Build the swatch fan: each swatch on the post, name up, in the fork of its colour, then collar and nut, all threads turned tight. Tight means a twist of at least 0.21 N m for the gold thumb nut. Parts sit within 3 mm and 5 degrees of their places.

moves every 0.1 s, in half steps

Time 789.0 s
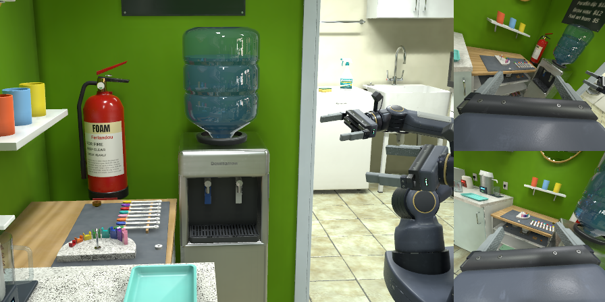C514 R579578638406507465465470589110e708586638 L580573516420507559555471578110e704565489

hold
R500496500 L500496500
R500488500e500488500 L500488500e500488500
R498476501e500476500 L498476501e500474500
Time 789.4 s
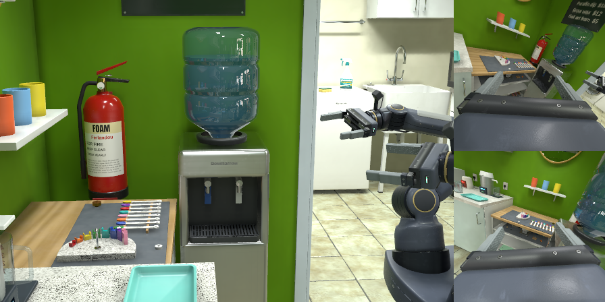C514 R579577638406507465465470589110e708585638 L580572516420507559555471578110e704565489

R497466499e501464502 L497466499e499462498
R499456498e500458500 L497456499e500458500
R500446500e499450496 L500446500e501454502
R500446500e499450496 L500446500e501454502
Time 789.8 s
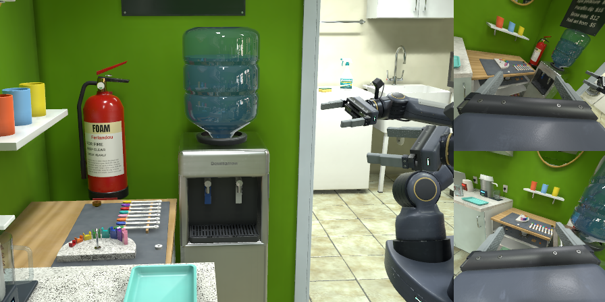C514 R579567638406507465465470589110e708576638 L580561516420507559555471578110e704556489

R498450501e499452498 L500450500e501454502
R498454501e500456500 L498454501e500456500
R498458501e501458502 L498458501e500456500
R500458500e501458502 L500460500e500456500
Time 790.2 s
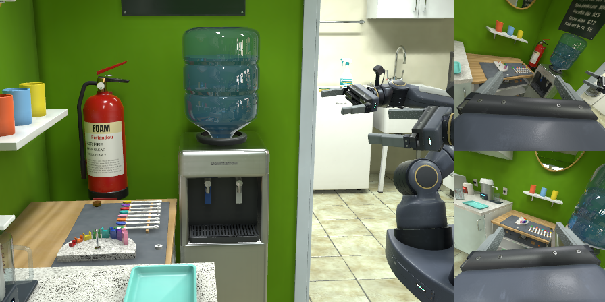C514 R579557638406507465465470589110e708566638 L580552516420507559555471578110e704547489

R500458500e500458500 L500458500e500456500
R500456500e500456500 L500454500e500456500
R497458499e500456500 L498456501e499456498
R498456501e500456500 L498456501e500456500
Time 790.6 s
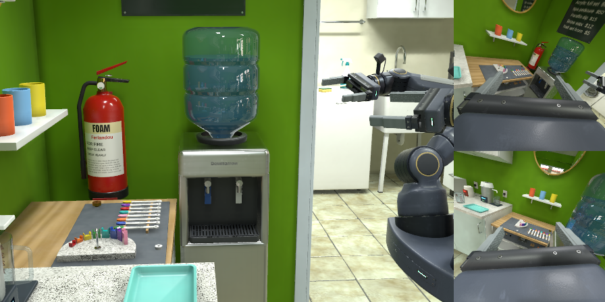C514 R579548638406507465465470589110e708557638 L580543516420507559555471578110e704538489

R498456501e500456500 L497458499e500456500
R500458500e500458500 L499458498e500458500
R499458498e500458500 L500458500e500458500
R500456500e500456500 L500454500e500456500
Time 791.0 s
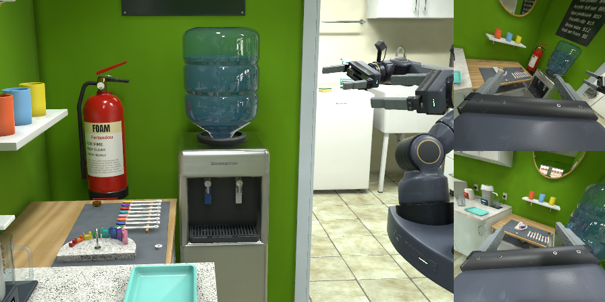C514 R579539638407507465465470589110e708548638 L580533516420507559555471578110e704528489

R498460501e501458502 L498460501e500458500
R498466501e501462504 L498466501e499458498
R499478498e502472506 L498478501e500468496
R499488498 Le501482497
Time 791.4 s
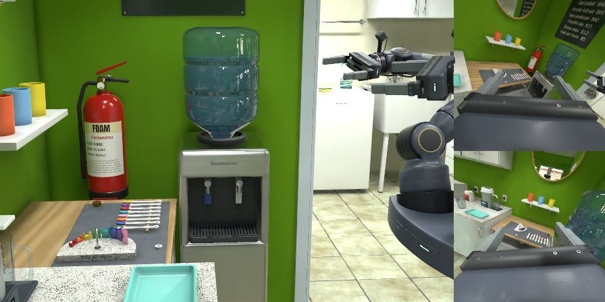C514 R579533638407507465465470589110e708540638 L580527516420507559555471578110e704520489

L499498498
hold
hold
hold
hold
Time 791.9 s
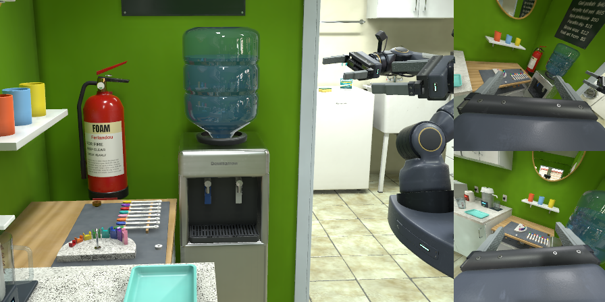C514 R579533638406507465465470589110e708540638 L580527516420507559555471578110e704520489

B505499502
B513496507
B524493513
B534490518
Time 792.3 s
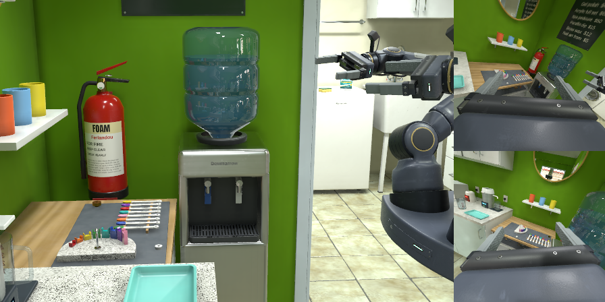C514 R570532636407507463463470588110e701540640 L575527514418507557553471580110e700520490

B544488522
B552486526
R498500501 B558485530
B564483533
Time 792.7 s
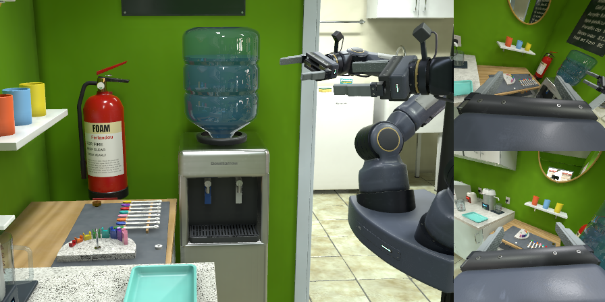C514 R542533631411507456456470584110e675540644 L556527509414507551547471583110e685520495

B567483534
B569482535
B566483534
L504498499 B566483534
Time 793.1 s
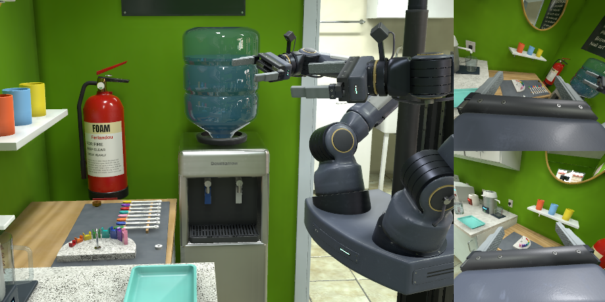C514 R507533620416507447447470580110e638540647 L533527501409507542538471588110e663520500

B561484531
B555485528
B547487524
B539489521
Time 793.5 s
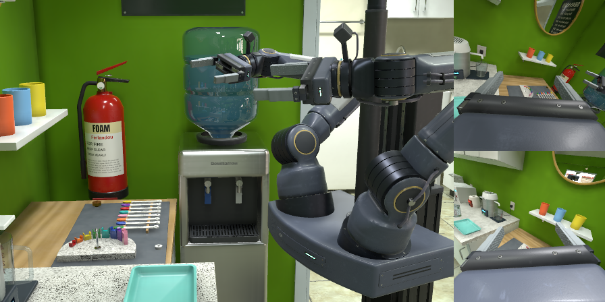C514 R480533610420507440441470575110e607540647 L515528493406507535531471590110e644520502

B529492515
B520494510
B509498504
hold
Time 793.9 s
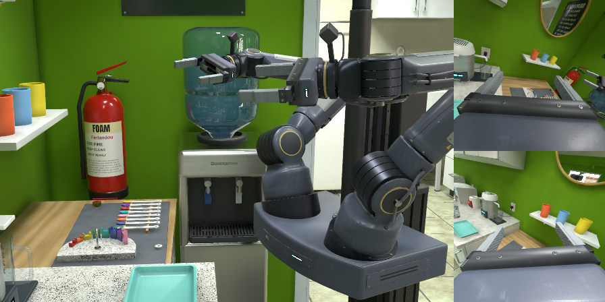C514 R472533606422507438439470574110e595540646 L510527490406507532529471591110e637520502

hold
hold
hold
hold
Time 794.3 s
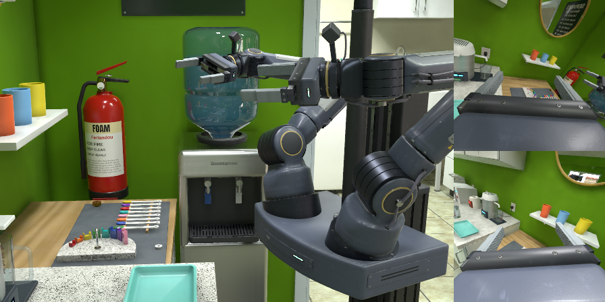C514 R472533606421507438440470574110e595540646 L511527490406507532529471591110e637520502

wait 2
R498502500502500500500
R492504501510502501500
R484510501520504503500
R474518502530506504500e487464479
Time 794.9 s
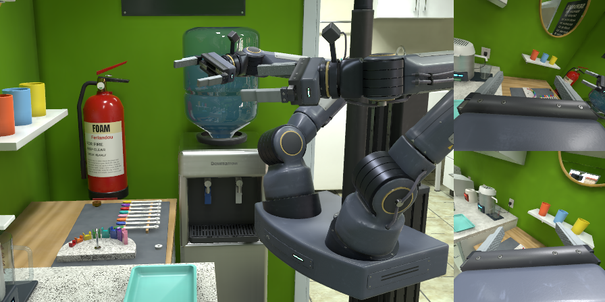C514 R470534606420512441441461571110e595538645 L511527490406507532529471591110e637520502

R466526504540506503500e478452469
R458532507550504505500e470444466
R453540511560502504500e462438462
R445548518570500504500e451430457
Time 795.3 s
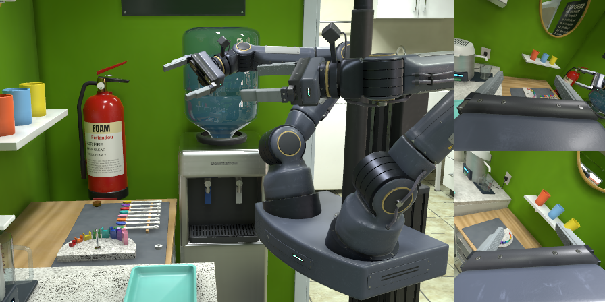C514 R462542608418530451445435552110e589527638 L511527490406507532529471591110e637520502

R441556522576496501500e439428454
R438564526580492499500e427430455
R436574532584484497500e415434455
R438580536582478493500e405440460
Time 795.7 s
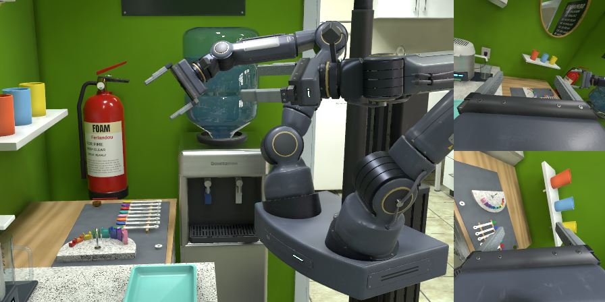C514 R448556614422555470442419502110e573512629 L511527490406507532529471591110e637520502

R441586542581472489500e396448467
R445594548579466485500e388458477
R447604553575458483500e381470488
R453606553567454482500e382484500
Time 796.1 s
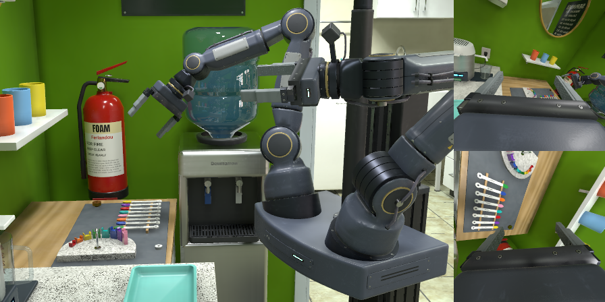C514 R438574622433573486441436451110e550503624 L511527489406507532529471591110e637520502

R461608553561452480500e386496509
R469608554555450480500e391506519
R477608552545450481500
R485606549539452481500
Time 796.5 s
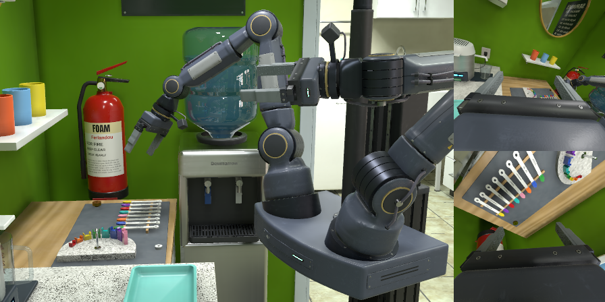C514 R430600635450586496464475410110e526504628 L510527490406507532529471591110e637520502

R493600545533454484500e420530539
R497590540525458486500e435534544
R500582538519462487500e445536546
R502570530515466489500e456536539
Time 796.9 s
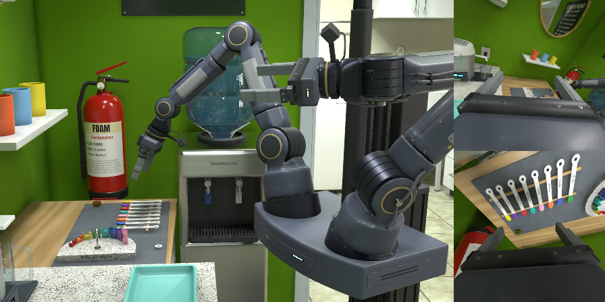C514 R429618643460592498491494401110e511511637 L510527490406507532529471591110e637520502

R506560524512472493500
R505548518508476495500
R505532512506484498500
R505520508504490498500
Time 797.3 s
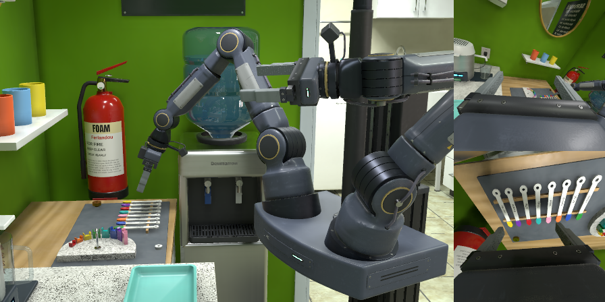C514 R430628647463593497506500400110e506517642 L510527490406507532529471591110e637520502

R502508504
hold
hold
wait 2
R502498498
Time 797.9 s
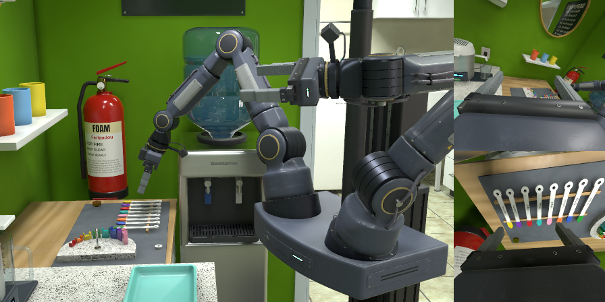C514 R430629647464593497508500400110e505517643 L510527490406507532529471591110e637520502

hold
hold
R496510500500500500460
R490524503500500500460
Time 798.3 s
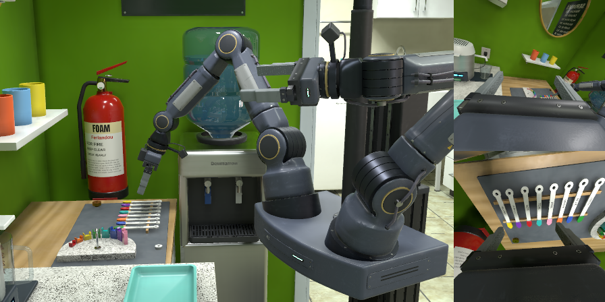C514 R430629647464593497508500400110e505518643 L510527490406507532529471591110e637520502

R490544503500498500460
R494556502
R498548500500498502460
R500530500500500502460
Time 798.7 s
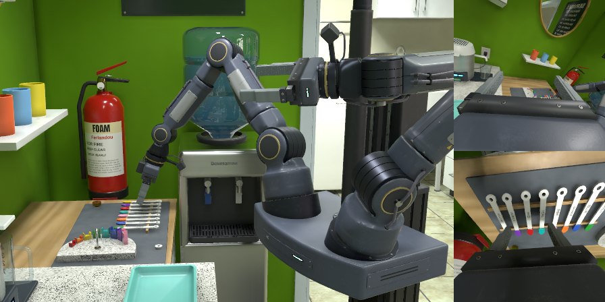C514 R428640647463593497509500400070e498524646 L510527490406507532529471591110e637520502

R502512500500500500460
R502502498500500500460
R502498498500500500474
hold
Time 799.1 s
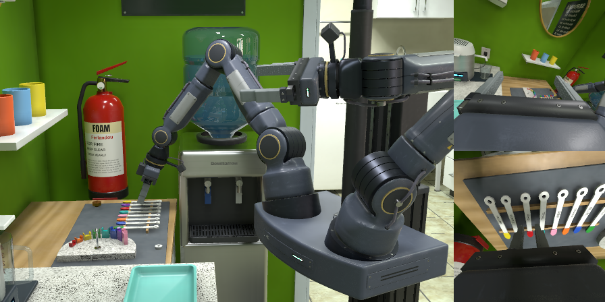C514 R428641647463593497509500400022e497525647 L510527490406507532529471591110e637520502

R502500500
R502512502
R502526502
R502528500
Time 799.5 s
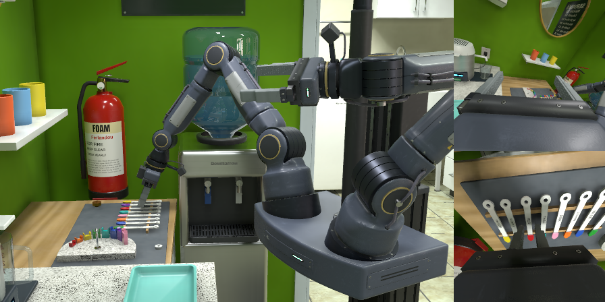C514 R428645647464593497509500400023e496526648 L510527490406507532529471591110e637520502

R502520498
R502510500
R502504500
hold
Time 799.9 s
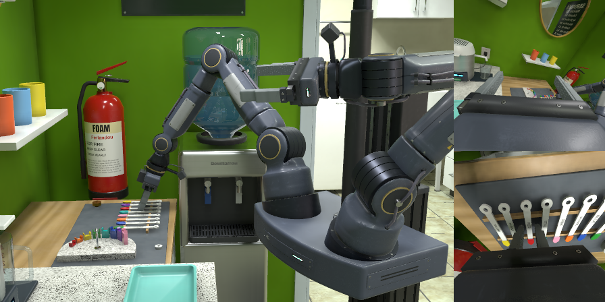C514 R428647647464593497509500400023e494528648 L510527490406507532529471591110e637520502

hold
R500500500500500502478
hold
hold
hold
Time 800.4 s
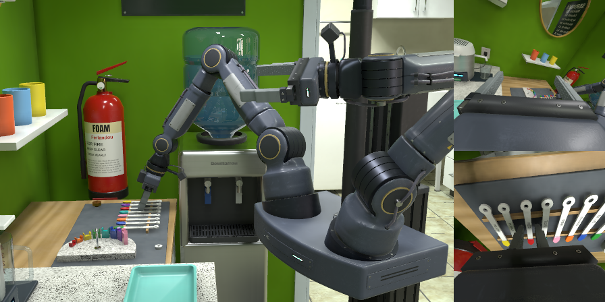C514 R428647647463593497509500400020e494528648 L510527490406507532529471591110e637520502

hold
R502498500
hold
hold
R502480498
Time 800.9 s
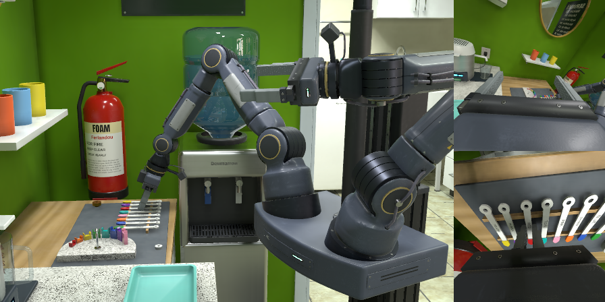C514 R428647647463593497509500400011e494528648 L510527490406507532529471591110e637520502

R500462494
R492440472500502500500
R483430447500504500500
R475436423500508500500
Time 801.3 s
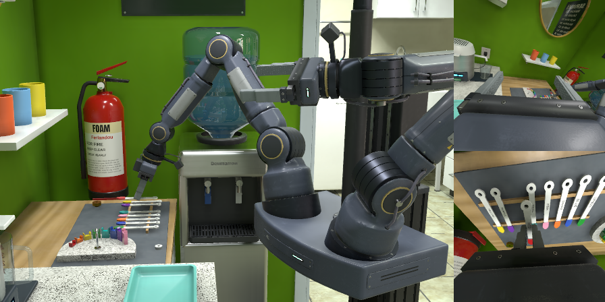C514 R426637642463593497507500400011e498521642 L510527490406507532529471591110e637520502

R470450410500512500500
R466462400500514500500e482480437
R466470400500514500500e478488441
R468478400500514500500e474494440
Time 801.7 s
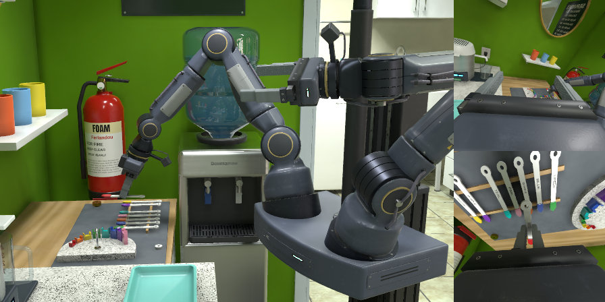C514 R419628620463593501497500400011e494517629 L510527490406507532529471591110e637520502

R465480398500514500500e470498438
R465484398500514500500e468504438
R465488398500514500500
R465492396500516502500
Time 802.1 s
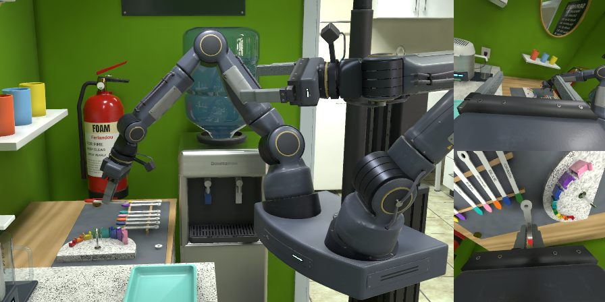C514 R412625601464593505488500401011e488517616 L510527490406507532529471591110e637520502

R467492398500514502500
R467496396500514500500
R468500400500512500500
R470504410498508500500
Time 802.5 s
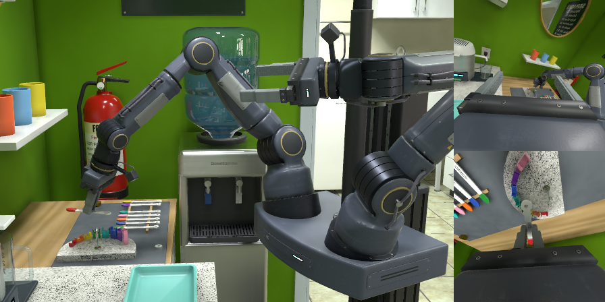C514 R404625577464593509477501403011e481521601 L510527489406507532529471591110e637520502

R475506427498504502500
R485508451
R492508472
R497504488
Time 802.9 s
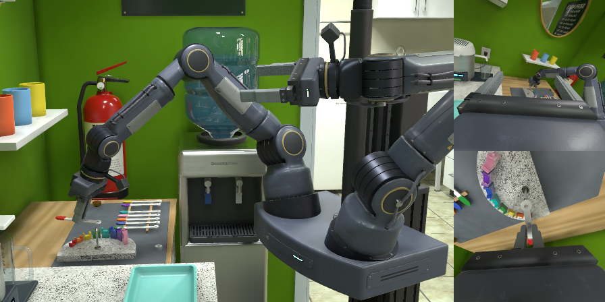C514 R401626567464593509476500403011e478525593 L510527489406507532529471591110e637520502

hold
hold
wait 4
R502500504
hold
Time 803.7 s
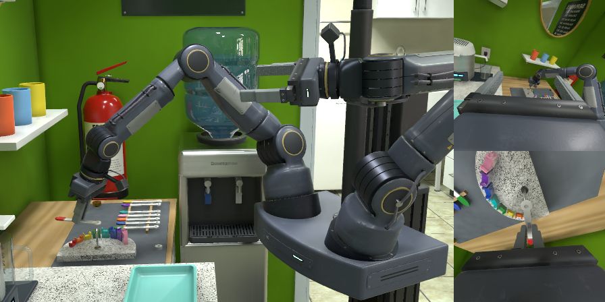C514 R401627567463593509476500403011e477526593 L510527489406507532529471591110e637520502

hold
R500498500
hold
R502498500
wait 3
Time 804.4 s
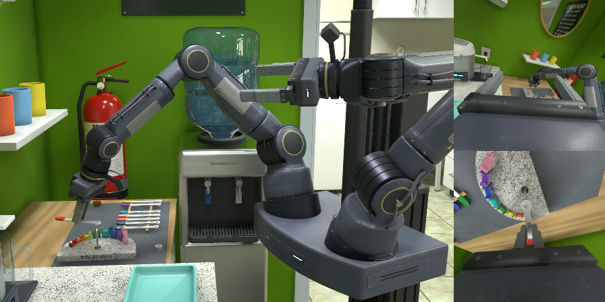C514 R401627568463593509476500403011e477526593 L510527489406507532529471591110e637520502

R496508506
R493516510
R495518508
R498514502500500500500
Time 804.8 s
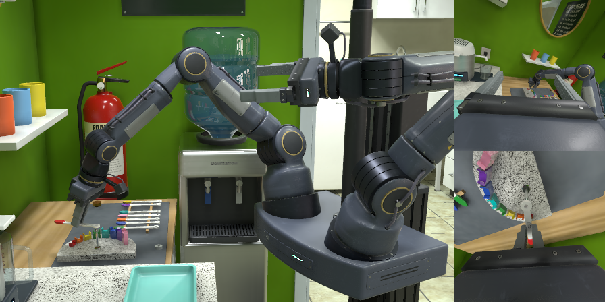C514 R400630569464593509476500403011e476527593 L510527489406507532529471591110e637520502

R502508500
R502504502502500504500
R502502502505500514500
R502500500505500522500
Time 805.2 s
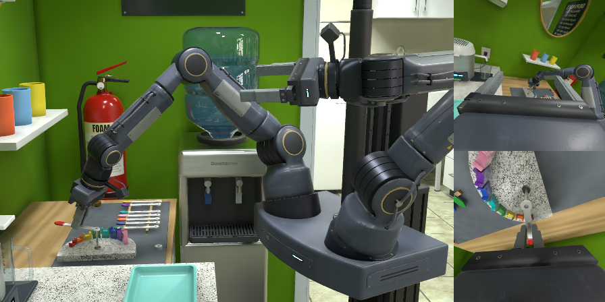C514 R400631569458590511476501403011e476527590 L510527489406507532529471591110e637520502

R504502498503500518500
R504504498503500510500
R502506502
R502504504500500502500
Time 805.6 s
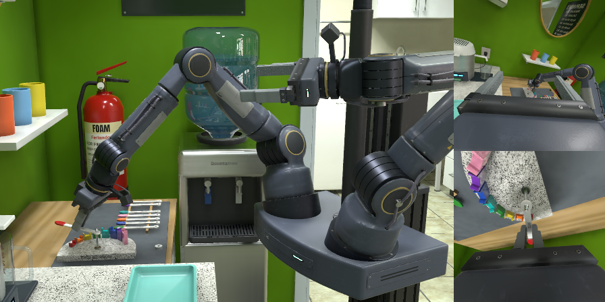C514 R400632569452587512476500403011e479526584 L510527489406507532529471591110e637520502

R502500502
R502498498
R502500500
R502502504
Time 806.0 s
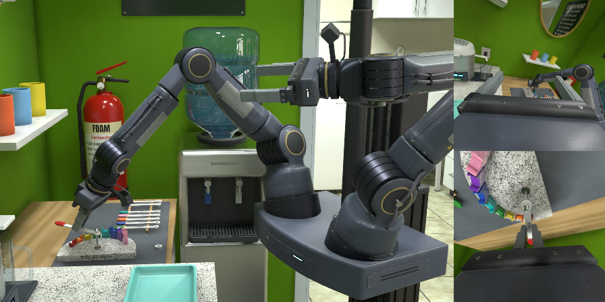C514 R400632569452587512476500403011e479526584 L510527489406507532529471591110e637520502

R502504504
R502504502
hold
R502500500
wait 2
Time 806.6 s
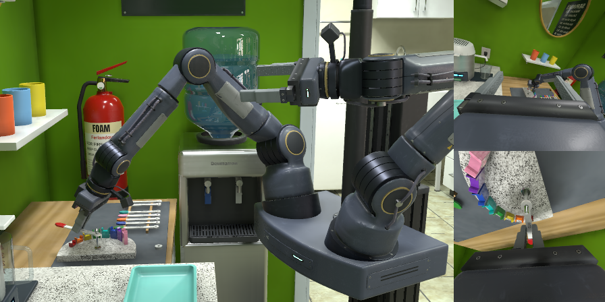C514 R400633569452587512476500403011e479527584 L510527489406507532529471591110e637520502

R502516502498500494500
R500534502497500488500
R500544502497500484500
R500540500495500486500
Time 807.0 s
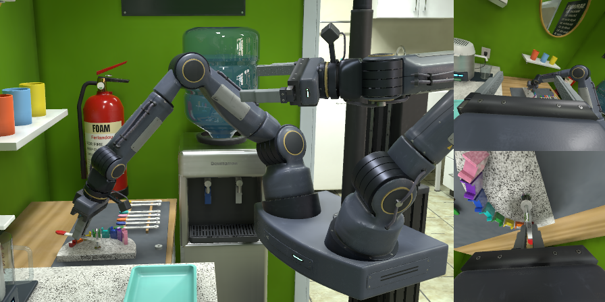C514 R400639569458590511476501403011e474531586 L510528489406507532529471591110e637520502

R502526500495500488500
R502512500497498492510
R502502500500498496505
R500500502500500498500
